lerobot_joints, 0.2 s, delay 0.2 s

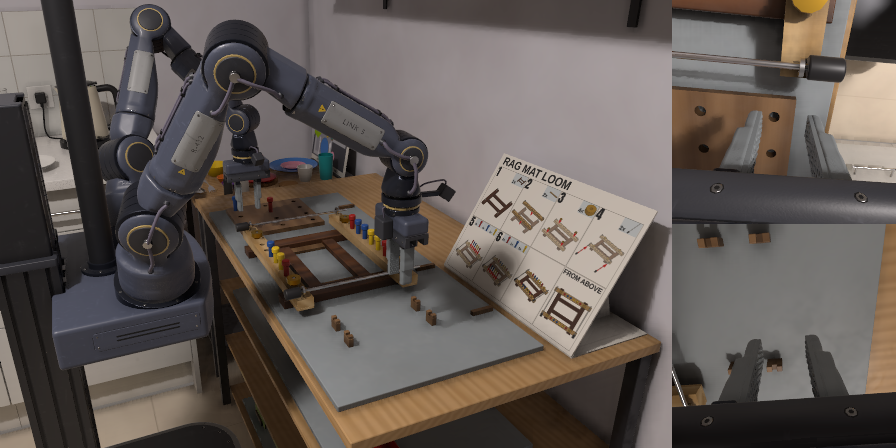R joints 17 24 -2 93 -22 58 -7, 459 -379 154, 0 0 -100, 0 -100 0, 35. L joints 25 21 34 127 -45 47 -49, 344 204 109, -1 -1 -100, -100 1 0, 36. Torso joints 514. Base. Camera -33 -1215 645, 37 85 -38, 91 -41 -1
{"right_j1.pos": 16.6, "right_j2.pos": 24.3, "right_j3.pos": -1.7, "right_j4.pos": 92.7, "right_j5.pos": -21.7, "right_j6.pos": 58.2, "right_j7.pos": -7.4, "right_grip.pos": 31, "left_j1.pos": 25.2, "left_j2.pos": 21.4, "left_j3.pos": 33.6, "left_j4.pos": 127.0, "left_j5.pos": -44.6, "left_j6.pos": 47.5, "left_j7.pos": -48.9, "left_grip.pos": 32, "t1.pos": 514.1, "forward.pos": 0.0, "left.pos": 0.0, "turn_left.pos": 0.0}

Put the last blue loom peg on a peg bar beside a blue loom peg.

{"right_j1.pos": 16.5, "right_j2.pos": 24.3, "right_j3.pos": -1.7, "right_j4.pos": 92.7, "right_j5.pos": -21.8, "right_j6.pos": 58.2, "right_j7.pos": -7.3, "right_grip.pos": 31, "left_j1.pos": 42.1, "left_j2.pos": 17.3, "left_j3.pos": 29.7, "left_j4.pos": 121.8, "left_j5.pos": -40.6, "left_j6.pos": 45.8, "left_j7.pos": -74.7, "left_grip.pos": 32, "t1.pos": 514.1, "forward.pos": 0.1, "left.pos": 0.0, "turn_left.pos": 0.0}
